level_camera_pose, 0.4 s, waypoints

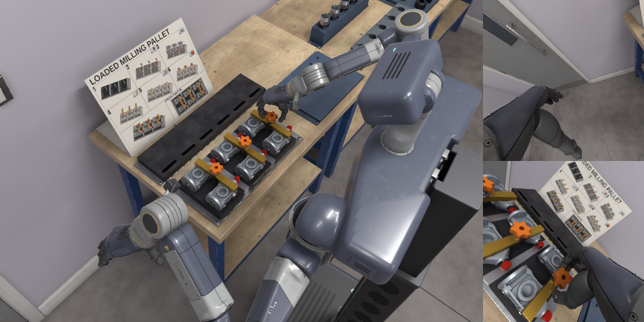R 139 1113 996, 2 100 0, -93 1 38, 44, tips 15 18 124, 24 76 125, 6 76 126, -10 41 61, -22 39 56. L -210 943 413, 7 99 -13, 97 -10 -24, 96, tips 15 12 123, 21 -106 124, 4 -106 125, -13 -107 122, -28 -104 102. Base. Camera 1215, 3 81 59, 100 -3 0
R535778499502600500407501538044t500500500i500500500m500500500r500500500l500500500 L447736353507599487597490476096t500500500i500500500m500500500r500500500l500500500 B500500500

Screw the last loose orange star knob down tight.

R534778500501600500400501494043t500499500r500500503l500500502
